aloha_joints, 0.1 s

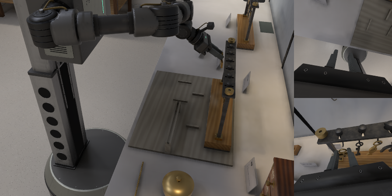R joints 93 -15 -106 75 -67 -48 -10, 641 126 972, 81 11 -57, 13 -99 0, 27. L joints 123 51 -124 139 -71 8 -8, 374 329 981, 0 0 -100, -1 -100 0, 33. Torso joints 728. Base. Camera 578 -1038 1647, -17 75 -64, 97 23 1
[2.148, 0.893, -2.161, 2.423, -1.232, 0.141, -0.132, 0.30, 1.624, -0.264, -1.843, 1.312, -1.161, -0.829, -0.179, 0.24, 0.728, 0.000, 0.000, 0.000]

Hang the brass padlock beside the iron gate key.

[2.149, 0.895, -2.161, 2.423, -1.231, 0.140, -0.133, 0.30, 1.622, -0.263, -1.859, 1.263, -1.104, -0.808, -0.237, 0.22, 0.728, 0.000, 0.000, 0.000]
